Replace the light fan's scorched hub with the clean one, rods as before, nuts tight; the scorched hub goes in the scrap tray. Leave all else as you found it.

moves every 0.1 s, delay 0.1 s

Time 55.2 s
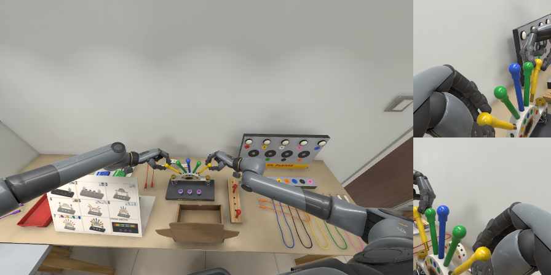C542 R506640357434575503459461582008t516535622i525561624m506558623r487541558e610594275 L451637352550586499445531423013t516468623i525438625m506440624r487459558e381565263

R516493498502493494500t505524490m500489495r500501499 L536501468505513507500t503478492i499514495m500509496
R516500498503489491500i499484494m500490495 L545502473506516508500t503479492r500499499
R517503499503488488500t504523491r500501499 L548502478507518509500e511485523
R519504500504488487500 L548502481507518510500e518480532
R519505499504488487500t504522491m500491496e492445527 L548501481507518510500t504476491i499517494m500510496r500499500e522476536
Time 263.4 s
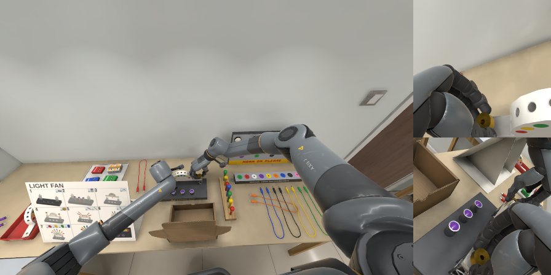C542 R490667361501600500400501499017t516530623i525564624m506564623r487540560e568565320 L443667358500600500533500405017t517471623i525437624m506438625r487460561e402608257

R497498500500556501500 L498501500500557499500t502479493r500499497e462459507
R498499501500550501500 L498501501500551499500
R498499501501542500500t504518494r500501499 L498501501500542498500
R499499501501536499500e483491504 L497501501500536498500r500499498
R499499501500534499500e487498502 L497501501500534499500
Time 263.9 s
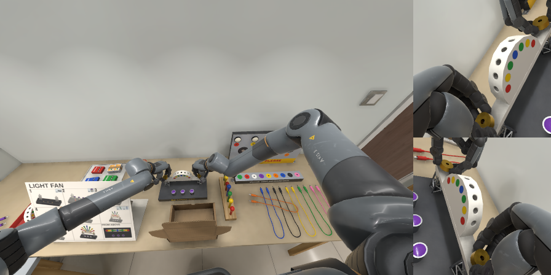C542 R490667361499600500439500579017t516530623i525564624m506564623r487541558e565557322 L443667357500600500444500417017t517471623i525437624m506438624r487459558e390587265

R499499501500534499500t504518494r500501499 L497501502500534500500
R499499501500534499500 L497501501500535500500
R499499501500534498500 L498500501500535500500
R498499502500540498500e475509501 L498501501499540499500e527516520
R499499503501550499500 L498501501499550499500
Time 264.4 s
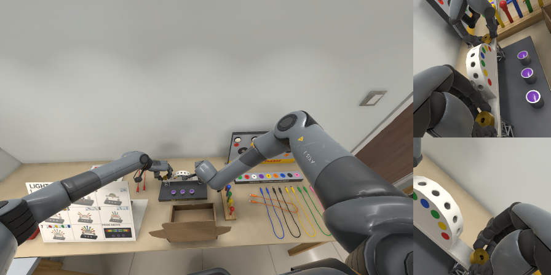C542 R490668361499600499499501600017t517530623i525564625m506564623r486543557e556561322 L442668357499600500405499467017t518470623i525436625m506437624r487458556e397586276

R499498502501543499500e474515498 L499501500500544499500t499481494i499511497r500499500
R500499501500521499500 L500501500500523500500
R500498501500505499500
hold
hold
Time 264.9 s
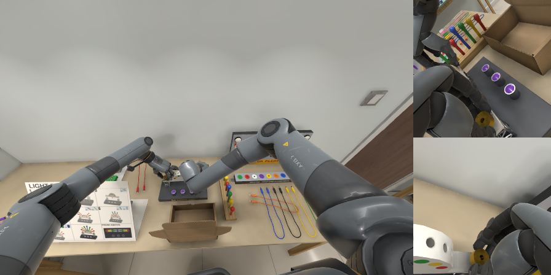C542 R490667360500600500546500589017t517530623i525564625m506564623r486543557e550565322 L442667357500600500401500515017t517470623i525436625m506437624r486457556e408586284

Rt502509498i500495499m500497499 Lt501490497i500505498m500505498
R500499501500499500500t500501500i500500501m500499500 L499501501500499500500t501500500i500499500m500501500
R500499501500498500500t500499500i500501500m500501500 L499501501500498500500t500501500m500499500
R500499501500494500500t500499500i500502500m500502500 L500500500500494500500t500502500i500499500m500499500
R499498501500475500500t500499499i500502499m500503499 L499500501500475501500t500502500i500498500m500498500
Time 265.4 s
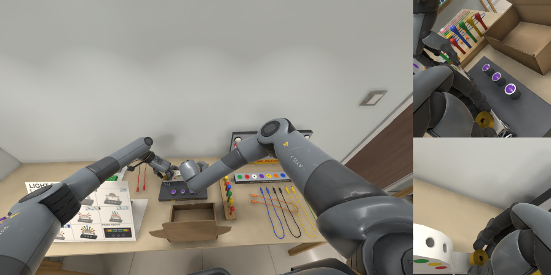C542 R490667361500600500542500591021t517527623i525566625m506565624r486543557e550565322 L442667357500600500401500511021t517472623i525435625m506435625r486457556e407586284

R500497500500457501500t500499500i500503500m500503500e526480502 L499499501500456501500t500502500i500497500m500497500
R501497498499454501500t500494500i501507500m500507501r500499504 L499497500500454500500t500507500i501492500m500492500r500502504
R502499497499459500500t500493500r500498506e522487500 L501497499501459500500i501493499r500503506
R501501498499461501500r500497507 L501499500501462500500i501494499r500502507
R501500500499462501500t500498500r500499505e520494498 L502500500500463499500i500499500r500501506e489511475
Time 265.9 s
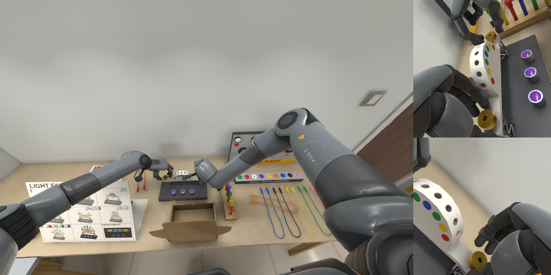C542 R490666361500600500467500594036t517520623i526573625m506572624r487540562e562557322 L442666358499600499421499439036t517479623i526425624m506427625r487460562e391584269

R501500500500463501500r500500504 L502499500500464499500r500500504
R500501499500464501500 L502500499501463500500r500500503
R500501498499459501500r500500502 L501500500501459501500i500501500
R501501499499451501500 L501500500500451501500
R503502500499444500500 L501501501500444501500
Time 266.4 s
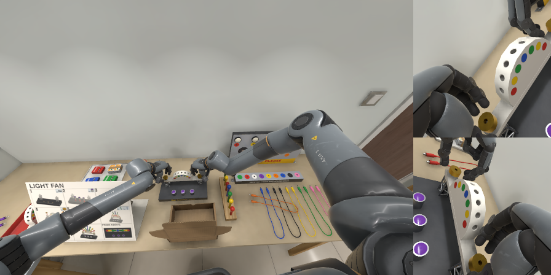C542 R490666361500600501411500545036t517520623i526573625m506573624r487540566e571560321 L443666358501600499484499401036t517479623i526426625m506427625r487460566e395601257

R503503500499441500500 L500501501501440501500
R501503501499441501500 L500502501500440502500
R500504499498440501500 L500503500499440502500e554522520
R499503498499451500500m500504501 L500503499500451502500
R497502498499475499500m500505501 L499501498500475502500
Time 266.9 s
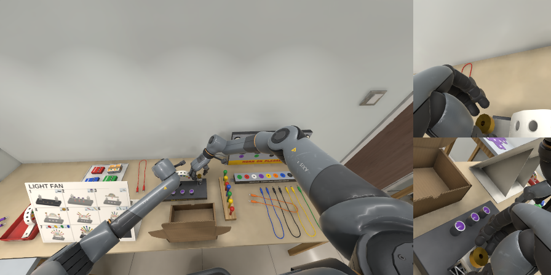C542 R491667361500600501416500445035t517520623i526573625m506570624r487540566e554572320 L442667358501600501578500437036t517479623i526426625m506427625r487460566e420616261

R497500498499493499500m500505501 L500501498499493501500
Rm500506501 L500500498
R498501497500500500500m500507502
Rm500507502
Rm500507502
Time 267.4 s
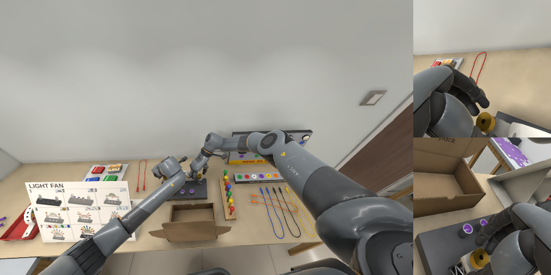C542 R491667361500600500420500440035t517520623i526573625m506571624r487540566e552574320 L442667358500600500582500442036t517479623i526426625m506427625r487460566e422616262

Rt500505500i499495500m500497501 Lt500496500i500505500m500505500
Rt500511500i499489500m500490500 Lt500490500i499511500m500511500
Rt500503500i500498500m500499500 Lt500489500i499511500m500511500
Rt501509498i500496499m500495498r500500499 Lt500496499i500502499m500502499
Rt501515496i500494498m500493497r500500497 Lt501490498i500503499m500503498r500500498
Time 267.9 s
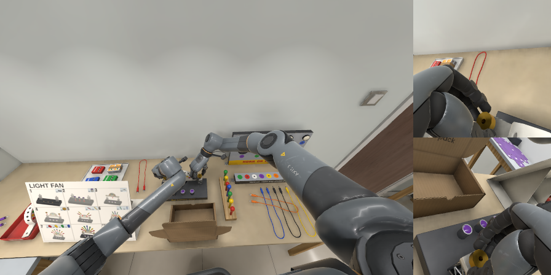C542 R491667361500600500420500440024t517526623i525567625m506566624r487540566e552574320 L443667358500600500582500442020t517473624i525435625m506437625r487460566e422616262

Rt502521494i499489497m500490496 Lt502483495i500506498m500505497r500500497
Rr500500497 Lt502481494i499508498m500507497
Rt502519494r500500497 Lt502480494i499509497m500508497r500500497
R499500499500511500500 L499500501500511500500m500509497r500500497
R499500499500535500500r500500497 L498500501500534499500
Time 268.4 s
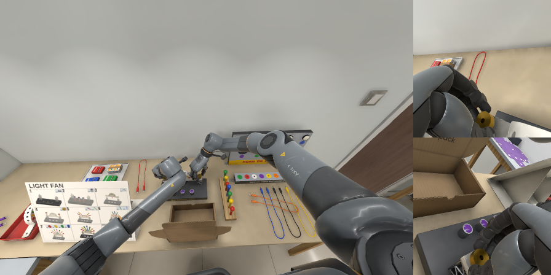C542 R490667361500600500419500442017t517529623i525564624m506562623r487540562e552574319 L443667358500600500580500441017t516470623i525436624m506437623r487460563e422616262

R499499499500552500500r500500497 L498500501500552499500r500500497e451485480
R499499499500559500500 L498500501501559499500t503480494m500507497
R498499500500559500500m500492497r500501498 L498501501501559499500
R497498500500557500500 L498501501500558499500r500499498e458461504
R498499500500553500500 L498501501500554499500
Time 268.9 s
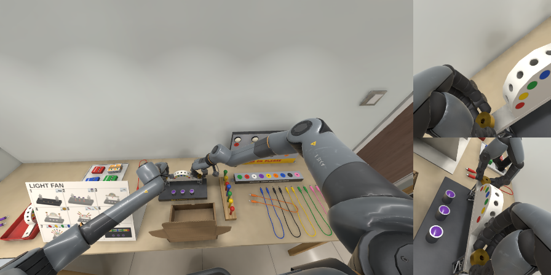C542 R490667361500600499410501544017t515530623i525564624m506563623r487541558e570561321 L443667358499600499486499401017t517471623i525437624m506438623r487459559e396603257

R498499500501545500500t504519494r500501499 L498500501500546498500
R499498500501538499500 L498500501500538498500m500506498r500499498
R499498501500535499500 L498501501500536499500
R499499501500535499500 L497501501500535500500
R499499501501536499500 L498500501500536499500
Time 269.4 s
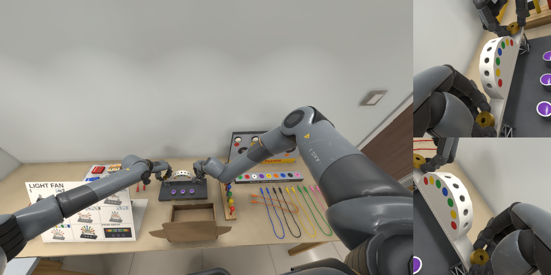C542 R490667361500600499464501593017t516530623i525564624m506563624r487542557e562557322 L442667357499600500423499436017t518470623i525436624m506438623r487458556e391585269

R499499501501536499500 L499501501500537499500
R498499501500541499500 L499501501500542499500
R499498502500549499500e472516499 L499501500499549499500t500482493i499510497m500507497r500499500
R499499501500544499500 L500500500499544499500
R499499501501523499500 L500500499499525499500
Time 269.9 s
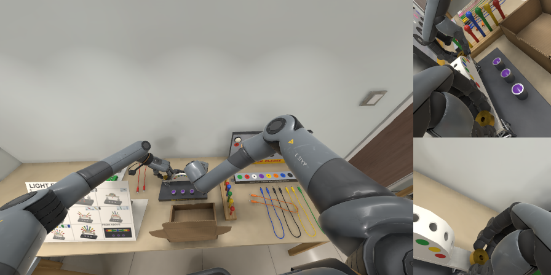C542 R490668360499600499541501591017t517530623i525564624m506563624r487542557e551565322 L442668357500600500400500509017t518469623i525435624m506437624r486457556e406586283

R500498501501507499500
Lt500483495m500508497
hold
R500498501500499500500t502510498i500495499m500495499 Lt500490498i500506499m500505499
Rt500501500i500499500m500499500 L500500500500499501500t501499500i500501500m500501500
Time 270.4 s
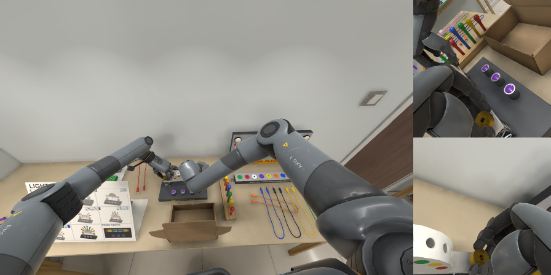C542 R490668360500600500546500589017t517530623i525564624m506563624r487542557e550565321 L442668357501600499401501516017t516470623i525435624m506437624r486457556e409586285

R500499501500498500500t500499500i500501500m500501500 Lt501500500i500499500m500499500
R499499500500497500500t500499500i500502500m500502500 L500501500500498500500t501501500i500498500m500498500
R499499500500487500500t500499500i500503500m500503500 L500500500500487500500t500501500i500497500m500498500
R500498500500467501500t500499500i500503500m500503500e517483503 L499499501501466501500t500502499i500497500m500497500
R500497499500455501500t500493500i501506500m500507500r500499503 L499498500501454501500t500507500i501493500m500493500r500501503
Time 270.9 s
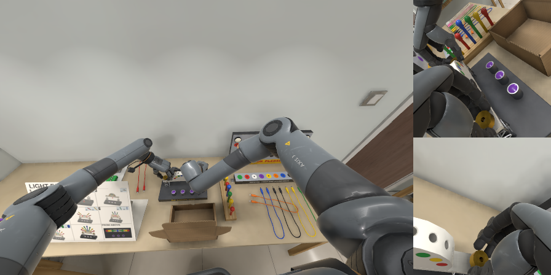C542 R490667361500600500523500597024t517526624i525567624m506566624r487542557e553562322 L442668357499600500400499491023t517472623i525432624m506434624r486457556e402586279

R501498497500456500500t500493499r500499505 L500497499501456500500i501493500r500501505e467492472
R502499497499461500500m500505500r500498506 L501497500501462500500m500495500r500501505
R501500499499464501500t500498500i500502500r500499506 L502499500501464500500t500503500i500499500r500501505e484501479
R501501501499465501500 L502500500500465499500i500501500r500501505e491515476
R501501500499465501500r500500503 L502500500501465499500i500502500r500501504
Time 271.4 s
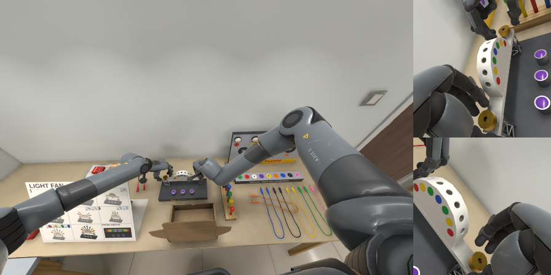C542 R490666361500600500457500590037t516520623i526573624m506573624r487540564e563556322 L442667357499600499428499431036t517479623i526425624m506427624r487459563e390584269

R500500500499464501500 L501499500501464500500r500501503
R500501499500458501500 L501500500501458500500
R501501499500450501500 L500500501500449501500
R503502500499444500500 L501501501500443501500
R502502501499441500500 L500501501501441502500
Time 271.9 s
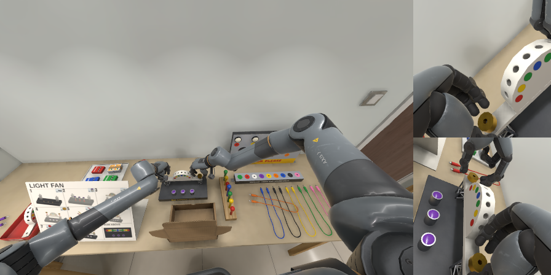C542 R490666361501600501402501521036t516520623i526573624m506573624r487540566e570562320 L443666358501600499510499401036t517479623i526427624m506427624r487460566e400606256

R501503501499441501500 L499502500500440502500e549529511
R499505498498442501500 L499503500500441501500
R498503498498455500500m500504501 L500502500500455501500
R497501498499478499500m500505501 L501502498499478502500
Rm500506502 L500500498
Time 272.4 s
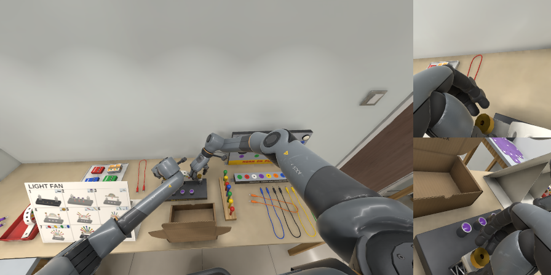C542 R491667361500600500420500441035t516520623i526573624m506570624r487540566e552574319 L442667358500600501582500443036t517479623i526427624m506427624r487460566e421616262

hold
R498501498500500500500m500507502
hold
R497501499m500507501
Rt500506500i500496500m500496500 Lt500496500i500505500m500505500
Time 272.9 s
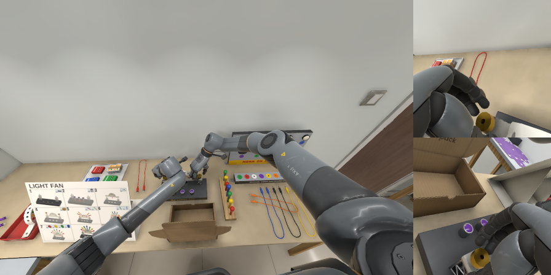C542 R491667361500600501420500440036t516520623i526573624m506571625r487540566e552574320 L442667358499600500582501443036t517479623i526427624m506427624r487460566e421616263

Rt500511500i499490500m500490500 L499500500t500490500i499510500m500511500
Rt500511500i499489500m500493500 Lt500489500i499511500m500511500
Rt500504500i500496500m500495500 Lt500499500i500501500m500501500
Rt501500500i500498500 Lt501494499i500501499m500500499r500500499
Rt501508498i500498499m500496498r500500499 Lt501486496i500505498m500504498r500500497
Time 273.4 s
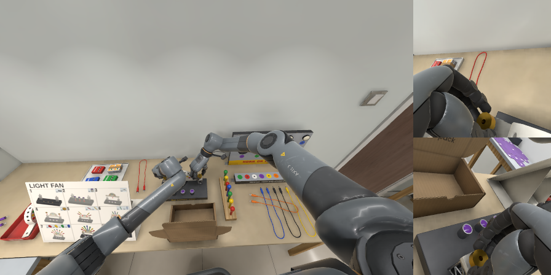C542 R491667361500600500420500440021t517527624i525565625m506564625r487540566e552574320 L443667358500600500582501443022t517473623i525434624m506435624r487460566e421616263

Rt502516495i499493498m500492497r500500497 Lt502481494i499508497m500507496
Rt502518495i499492498m500492497 Lm500506498r500500497
R500501499500513500500t501514496i500494498m500494498r500500497 L498500501500513499500t502481495i499509498m500508498r500500497
R499500499500537500500t501513496r500500497 L498500501500537499500t502482495e463491485
R499499499500554500500t501515495i500493498m500493497 L498500501500554499500r500500497
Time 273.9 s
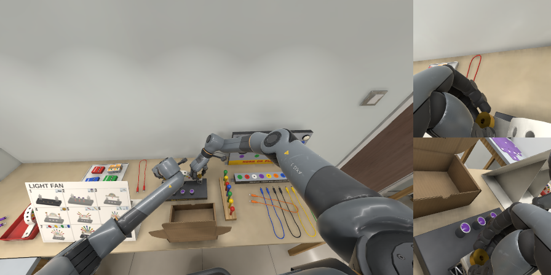C542 R490667361501600500407501462017t516529623i525563624m506562624r487540563e559570320 L442667358500600500565500424017t517471623i525437624m506438624r487460561e414614260

R499499500500559500500t502517495m500492497r500500497 L499501500500559499500t502480494m500506498r500500497e450475485
R498499500500559500500t503519494i499492498m500491496r500500497 L499501500501559499500
R498499500500556500500 L498502500500557499500r500499498
R498498500500552500500t504519494r500501498 L498502500500553499500
R499499500501544500500r500501498 L498501501500544498500
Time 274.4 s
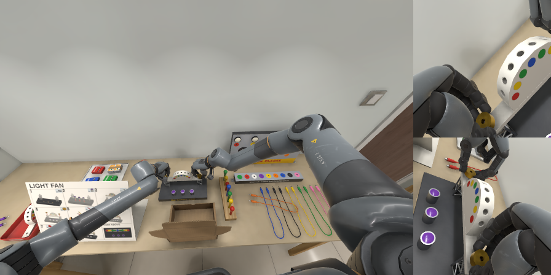C542 R490667361500600499421501561017t515529623i525563624m506562624r487540559e568559321 L443667357499600500466499406017t517471623i525437624m506438624r487459558e393597259

R499499500501537500500 L498501501500537498500r500499499
R499498500500534499500 L497501501500534499500
R499499500500534499500r500501499 L497501501500534500500
R499499500500534499500 L498501501500534500500
R499498500500534499500 L498501501499534499500
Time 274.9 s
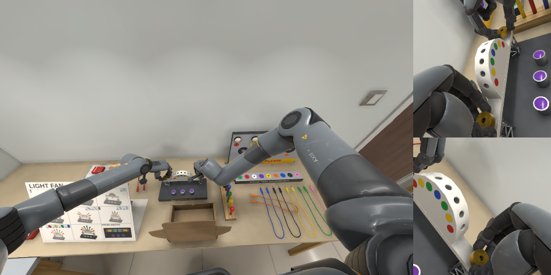C542 R490668361499600499476500597017t516530623i525564624m506562624r487542557e561558322 L442667357499600500415500447017t518470623i525436624m506438624r487458557e392584271

R498499500501538499500e477510501 L499501501499538499500
R498499501501547499500 L499502500500547500500
R499498501500547499500e472516498 L500501500500547499500t500483494i499510497m500507497r500499499
R499498500500528499500 L500501500499529499500
R499498500500509499500
